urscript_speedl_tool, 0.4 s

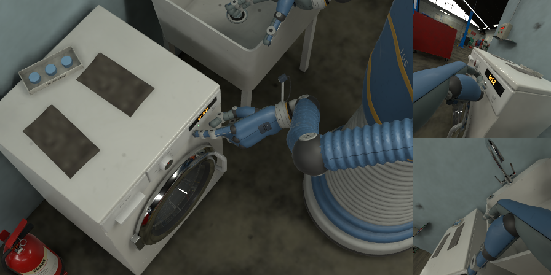R 68 1620 1142, -72 32 -61, -63 7 78, 154, tips 26 -17 196, 37 167 199, 7 168 200, -22 168 194. L -44 1833 895, -72 55 43, 59 15 79, 0, tips 56 -124 152, 50 -175 193, 9 -64 103, -18 -60 95. Camera 2566, -4 91 41, 100 5 0

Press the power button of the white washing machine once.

speedl(in_tool([0.000, 0.000, 0.000, 0.00, 0.00, 0.00]), a=5) # right
rq_move(0) # right
set_thumb([0.000, 0.000, 0.000]) # right
set_index([0.000, 0.000, 0.000]) # right
set_middle([0.000, 0.000, 0.000]) # right
set_ring([0.000, 0.000, 0.000]) # right
speedl(in_tool([-0.070, -0.061, -0.190, 0.01, 0.00, 0.00]), a=5) # left
rq_move(255) # left
set_thumb([0.000, 0.000, 0.000]) # left
set_index([0.000, 0.000, 0.000]) # left
set_middle([0.000, 0.000, 0.000]) # left
set_ring([0.000, 0.000, 0.000]) # left
